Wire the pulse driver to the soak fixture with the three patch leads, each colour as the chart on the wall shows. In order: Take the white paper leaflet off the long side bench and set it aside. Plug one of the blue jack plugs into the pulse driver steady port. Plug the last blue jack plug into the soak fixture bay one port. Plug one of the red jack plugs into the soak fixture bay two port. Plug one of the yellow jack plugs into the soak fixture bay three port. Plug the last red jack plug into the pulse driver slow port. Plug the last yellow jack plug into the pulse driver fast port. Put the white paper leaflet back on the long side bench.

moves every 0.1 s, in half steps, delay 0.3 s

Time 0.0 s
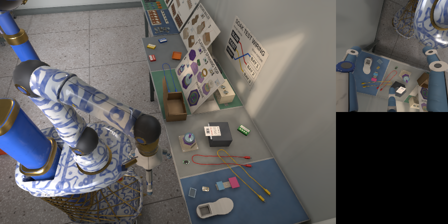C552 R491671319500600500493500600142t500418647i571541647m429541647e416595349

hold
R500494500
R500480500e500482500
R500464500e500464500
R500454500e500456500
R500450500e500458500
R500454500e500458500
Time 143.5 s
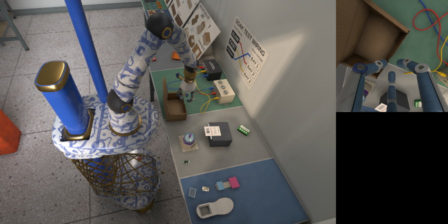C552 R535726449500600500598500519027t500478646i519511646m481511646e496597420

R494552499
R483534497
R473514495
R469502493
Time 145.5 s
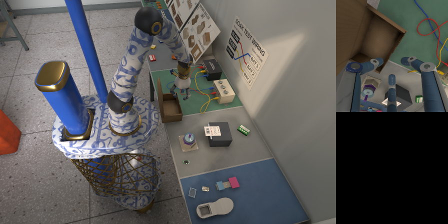C552 R527716447501600500598499520046t500469646i527515646m474515646e486591416

hold
hold
B499502500
B498508500
B497514500
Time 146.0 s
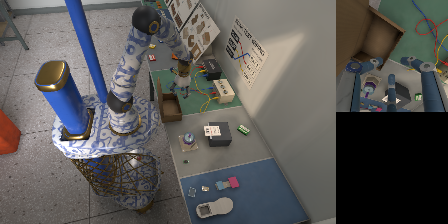C552 R527714447500600500598500520046t500469646i527515646m474515646e484590415

B496520500
B495525500
B493529500
B492534499
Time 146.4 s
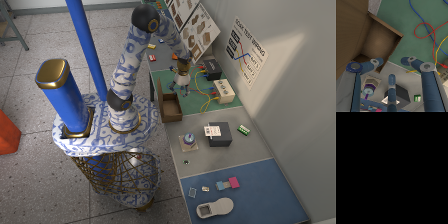C552 R526714451500600500598500520046t500469646i527515646m474515646e484590418

B492538499
B491541500
B490542500
B490543500
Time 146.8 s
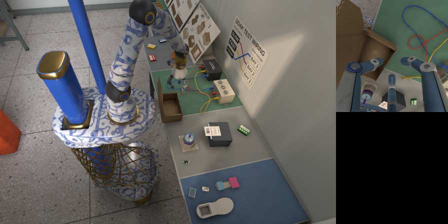C552 R522714462500600500598500520046t500469646i527515646m474515646e480590430

B490544500
B490544499
B491544499
B491541500
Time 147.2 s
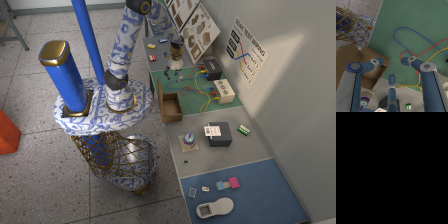C552 R516714483500600500598500520046t500469646i527515646m474515646e475590448

B491538500
B492534500
B494530500
B494526500
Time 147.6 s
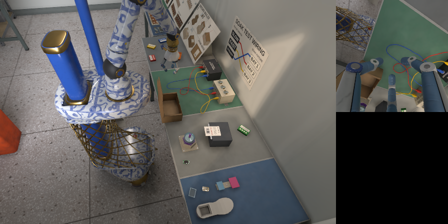C552 R511714501500600500598500520046t500469646i527515646m474515646e470590466

B495520500
B497515499
B499508499
hold
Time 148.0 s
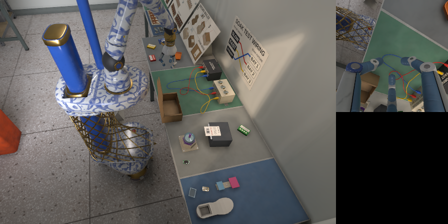C552 R508714513500600499598500520046t500469646i527515646m474515646e466590479

hold
hold
hold
R477500515499500502500
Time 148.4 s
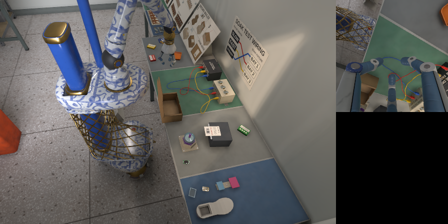C552 R507714516500600500598500519046t500469646i527515646m474515646e465590484

R451500531500500504500
R426502547499500506500
R411502556498498508500
R401502562499498509500
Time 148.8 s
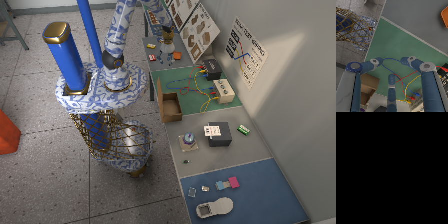C552 R504714518499600499598501519046t500469646i527515646m474515646e464590484

R397504564499498509500
R400504564499500509500
R398502565498500511500
R397502564498498511500
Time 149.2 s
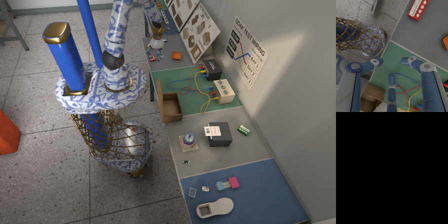C552 R484715530494600498598506520046t500469646i527515646m474515646e459589488

R396502566499498509500
R397502564499498509500
R400502564500498512500
R398504565500498512500
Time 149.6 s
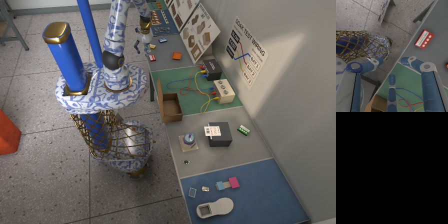C552 R465716542489599496597511521046t500469646i527515646m474515646e454591495

R400504566499500509500
R398502565499500509500
R400502564501498510500
R400502564501498510500
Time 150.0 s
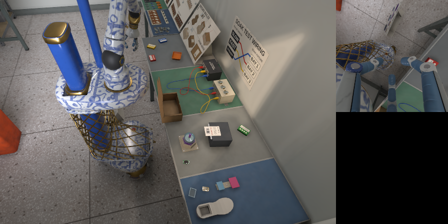C552 R440716559482598495596519522046t500469646i527515646m474515646e449595504

R401502565499500509500
R398502565498498511500
R398506565500498512500
R404522564501498510500
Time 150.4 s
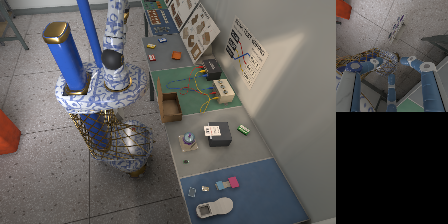C552 R418717573476597493594525523046t500469646i527515646m474515646e443601515

R415544557500500507500
R444578539501500505500
R474604520
R493616508
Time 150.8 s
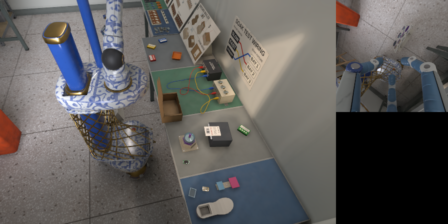C552 R396721586470595491592531524046t500469646i527515646m474515646e435613526

R501620503
R503624502502502501500
R504624500
R504622500
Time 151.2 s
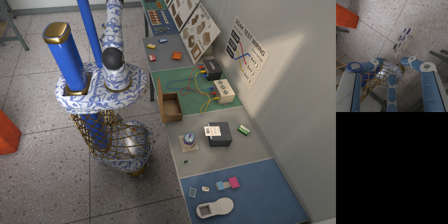C552 R390743590469595491592532524046t500469646i527515646m474515646e431629536

R504614500
R504590500
R506564501
R504534500
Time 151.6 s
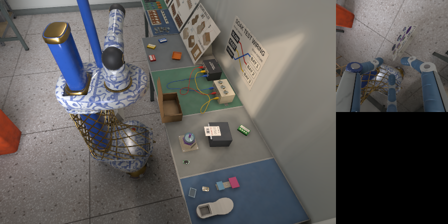C552 R390766590469594490591533523046t500469646i527515646m474515646e430649543

R503510499
hold
hold
hold
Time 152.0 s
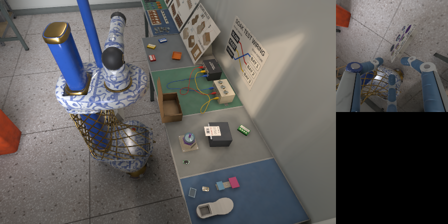C552 R390781590468594491591533524046t500469646i527515646m474515646e429661544

hold
R502500501
R501500503
hold
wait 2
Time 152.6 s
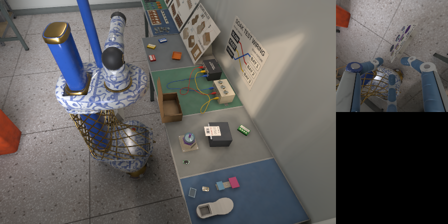C552 R391781590469595492592533524046t500469646i527515646m474515646e429661544

R500500500
R500504500e503504499
R500512500e503512499
R500520500e498520499
R500526500e498526499
R500530500e503530499
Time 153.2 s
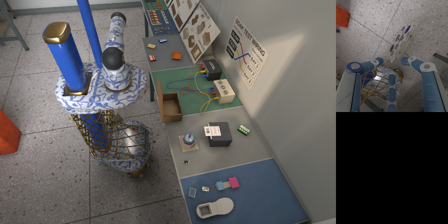C552 R391781590469595492592533524046t500469646i527515646m474515646e429662544

R500536500e500536500
R500544500e500544500
R500546500e498544499
R501544498e500544500
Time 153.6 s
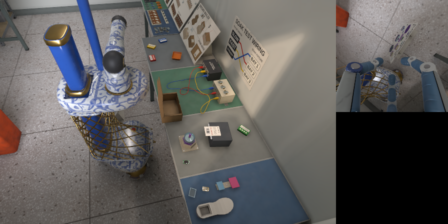C552 R391787591469595492592533524046t500469646i527515646m474515646e429667544

R500542500e503542499
R500540500e498540499
R500542500e498542499
R499544497e500544500
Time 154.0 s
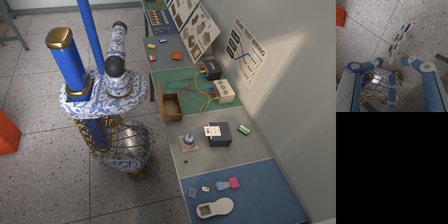C552 R391797590469595491592533524046t500469646i527515646m474515646e429677544

R500544500e503544499
R500544500e503544499
R500544500e498544499
R500544500e498544499
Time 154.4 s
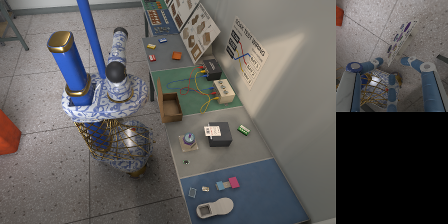C552 R390805591469595492592533524046t500469646i527515646m474515646e429686544

R500542500e497544501
R500544500e503544499
R500538500e503538499
R501536498e500536500
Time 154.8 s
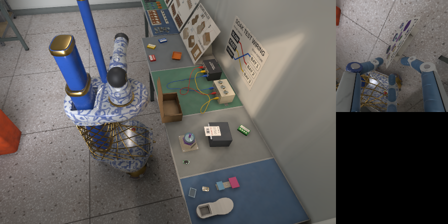C552 R390816591469595492592533524046t500469646i527515646m474515646e429696544

R500540500e498540499
R500548500e498548499
R500546500e500548500
R500546500e501546498
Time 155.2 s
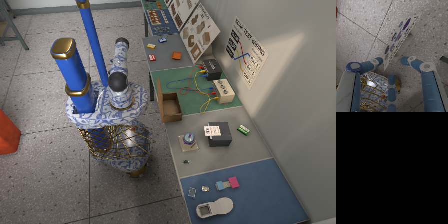C552 R391824590469595492592533524046t500469646i527515646m474515646e429705544

R500544500e501542498
R500542500e501540498
R500540500e500542500
R501542498e500542500
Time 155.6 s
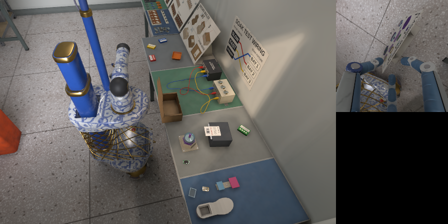C552 R390835591469595492592533524046t500469646i527515646m474515646e429715544

R501544498e500544500
R500548500e501546503
R500540500e500542500
R500536500e500538500
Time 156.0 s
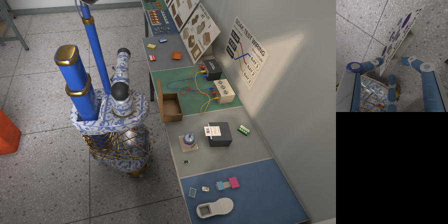C552 R391844590469595492592533524046t500469646i527515646m474515646e429724544

R500540500e500542500
R500544500e500546500
R500546500e497548501
R500546500e500546500
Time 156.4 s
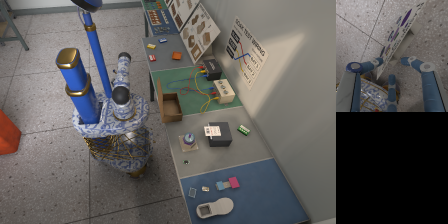C552 R391853590469595492592533524046t500469646i527515646m474515646e429734544

R500540500e501538498
R500538500e501536498
R500540500e501540498
R500540500e500542500
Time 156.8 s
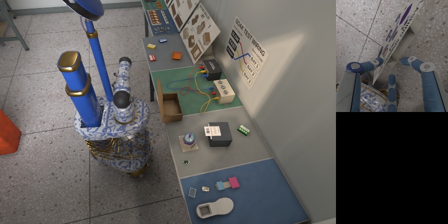C552 R391862590469595491592533524046t500469646i527515646m474515646e429744544

R500536500e500538500
R500530500e500532500
R500524500e503524499
R500518500e503518499
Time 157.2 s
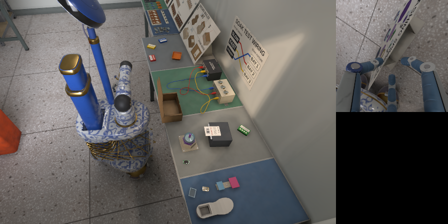C552 R391872590469595492592533524046t500469646i527515646m474515646e429752544

R500512500e503512499
Re496506500
hold
hold
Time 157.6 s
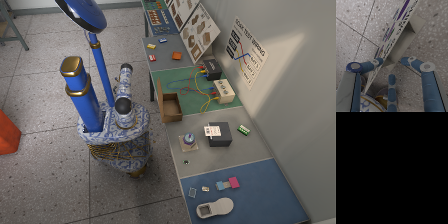C552 R391877590469595492592532524046t500469646i527515646m474515646e429758544

hold
R488518493t500504500i496498500m504498500
R473536486
R467548485t500504500i496498500m504498500
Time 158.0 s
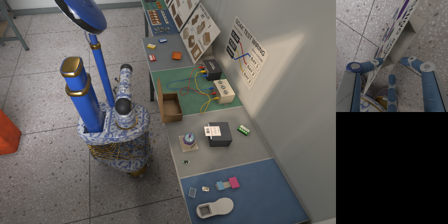C552 R391878590469595492592533524046t500469646i527515646m474515646e429758544

R469552486t500504500i496498500m504498500
R469554489t500504500i496498500m504498500
R470552492t500504500i496498500m504498500
R472550493t500504500i496498500m504497500
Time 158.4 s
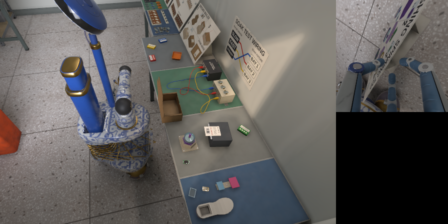C552 R386884588469595491592533524038t500473646i524514646m477513646e425764544

R478542494t500504500i496498500m504497500
R486524496t500504500i496498500m504497500
R496508500t500504500i496498500m504498500
Rt500504500i496498500m504498500
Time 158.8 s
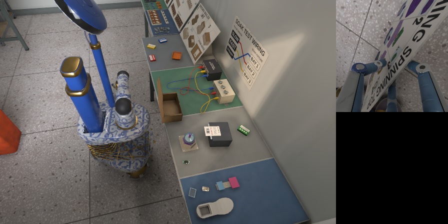C552 R380896586469595491592532524028t500478646i519511646m481511647e420775542

Rt500504500i496497500m504498500
Rt500504500i496497500m504497500
Rt500499500i496497500m505497500
Ri495498500m505497500
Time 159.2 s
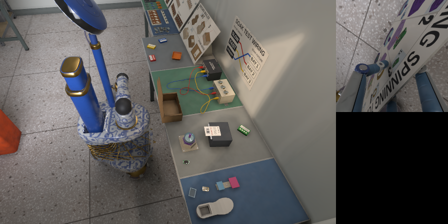C552 R378899586469595491592532524018t500483646i515509647m486508647e419779541

Ri495498500m505497500
Ri495497500m505497500
Ri495497500
Rt500503499i496497497m505498497
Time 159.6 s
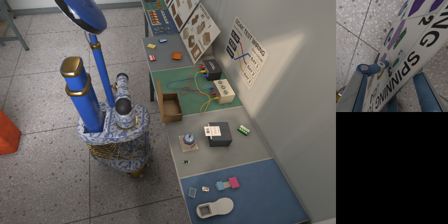C552 R378899586469595492591533524010t500483647i510506647m491505647e419779541

Rt500513494i484491489m516492489
Rt500505500i497499499m503500499
Rt500508496i486494492m513494492
Rt500517490i474487480m526487480
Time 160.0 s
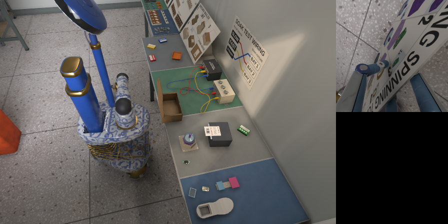C552 R378899586469595492592532524005t500483646i507503647m494502647e419779541

Rt500526482i465482467m535481466
Rm534482467
Rt500524484m534482467
R500498500502502501500i466483468
hold
R500498500500500500500
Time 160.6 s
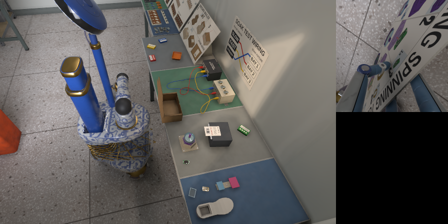C552 R378899586469595492591533524000t500488645i505501646m496501646e419779541

hold
hold
hold
Re517504503
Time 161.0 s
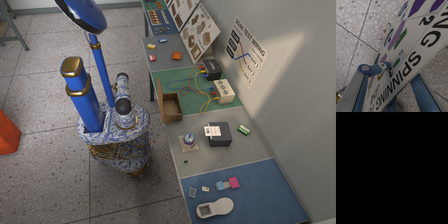C552 R378899586468595492592533524000t500488645i505501646m496501646e419778541

Re533508503
Re537514504
Re537516501
R502498501e537520501
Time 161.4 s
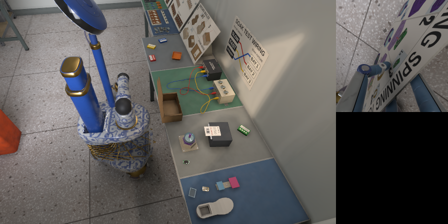C552 R378899586468595492592533524000t500488645i505501646m496501646e421779542

Re536520498
R502498501e534522497
R502498501e532524493
R496494500502500497500e521516496
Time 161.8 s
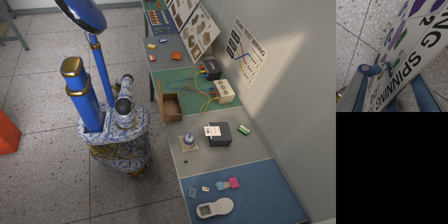C552 R378899586468595492592533524000t500488645i505501646m496501646e428782542

R478484494502500489500
R460476488503500483500
R453472486506500478500
R450472487505500475500
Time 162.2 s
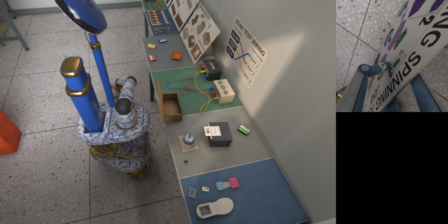C552 R377898585470595493592531524000t500488645i505501646m496501646e434787541

R446476485505500475500
R448478486506500478500
R452470488505500480500
R465464489503500483500e458482489
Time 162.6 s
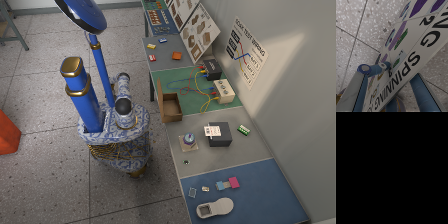C552 R367893583486599496596514525000t500488645i505501646m496501646e422778542

R484454495
R498448499
R502442501501498498500
R504444500
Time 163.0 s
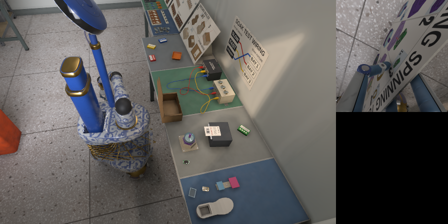C552 R359887581499600500597501525000t500488645i505501646m496501646e408774539

R504444500
R502444501
R502444501
R504446500
